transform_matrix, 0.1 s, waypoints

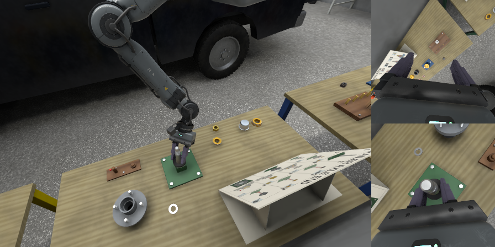R 209 -528 91, 31 -53 -79, -87 -50 0, 35. L 518 386 634, 18 -10 -98, -94 -31 -14, 94. Base. Camera 545 -673 696, -58 34 -74, 58 81 -8
right matrix: 0.395 -0.865 0.310 0.209 -0.682 -0.502 -0.532 -0.528 0.615 -0.001 -0.788 0.091; gripper: 0.035
left matrix: 0.289 -0.940 0.182 0.518 -0.946 -0.309 -0.097 0.386 0.147 -0.144 -0.979 0.634; gripper: 0.094
base: 0.000 0.000 0.000

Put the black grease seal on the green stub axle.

right matrix: 0.404 -0.861 0.310 0.209 -0.683 -0.509 -0.524 -0.528 0.609 0.001 -0.793 0.089
left matrix: 0.289 -0.940 0.181 0.518 -0.946 -0.309 -0.097 0.386 0.147 -0.144 -0.979 0.634
